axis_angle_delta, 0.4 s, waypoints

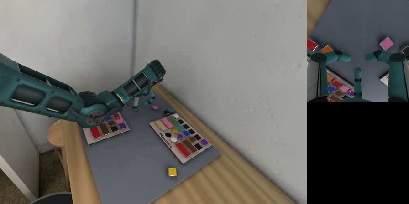R 562 182 37, 6 9 -99, 27 -96 -7, 39, tips 0 -28 137, 24 14 136, -24 14 137. Base. Camera 283 -324 476, 47 66 -58, 86 -50 12

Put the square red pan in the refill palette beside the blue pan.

position: -5.6 11.4 -0.3; rotation: -0.46 -0.50 0.73 15.1; gripper: 4.0; thumb: 0.0 0.0 0.0; index: 0.0 0.0 0.0; middle: 0.0 0.0 0.0
base: 0.0 0.0 0.0
